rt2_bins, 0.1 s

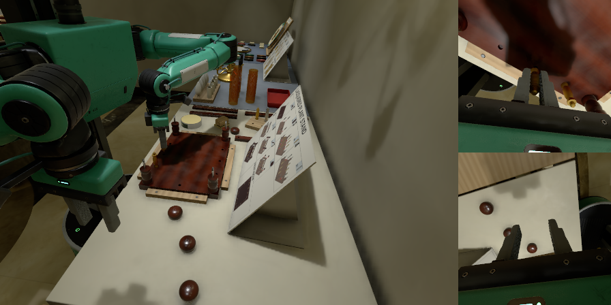R 567 -457 188, 0 0 -100, -99 -17 0, 43. L 410 -72 67, 0 0 -100, 62 -79 0, 14. Base. Camera 844 -610 514, -28 76 -58, 93 37 5

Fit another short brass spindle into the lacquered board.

0 128 128 128 128 128 128 156 128 128 128 128 128 128 255 128 128 128
